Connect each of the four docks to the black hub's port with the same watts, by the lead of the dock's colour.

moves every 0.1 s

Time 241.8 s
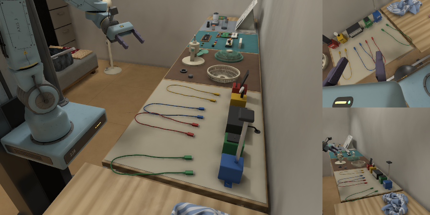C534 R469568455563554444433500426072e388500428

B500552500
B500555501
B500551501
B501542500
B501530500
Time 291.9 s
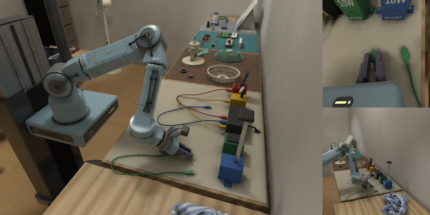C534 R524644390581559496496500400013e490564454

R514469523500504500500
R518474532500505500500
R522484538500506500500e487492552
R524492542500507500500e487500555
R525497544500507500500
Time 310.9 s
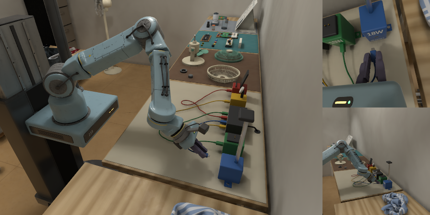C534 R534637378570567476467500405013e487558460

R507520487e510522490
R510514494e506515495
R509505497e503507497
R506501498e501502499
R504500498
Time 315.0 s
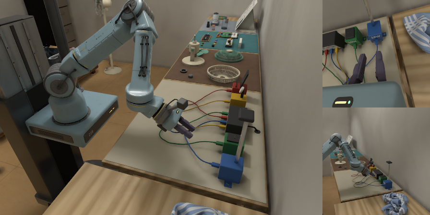C534 R522615381578556473467500405024e477542463

hold
hold
hold
hold
hold
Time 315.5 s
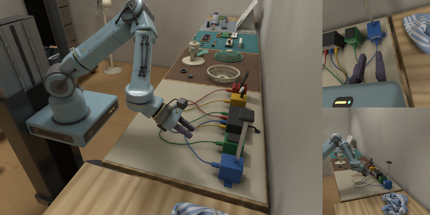C534 R522615381578556473467500405024e478543463

hold
hold
hold
hold
hold
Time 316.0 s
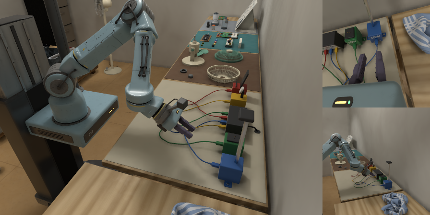C534 R522615381578556473467500405024e478543463

done
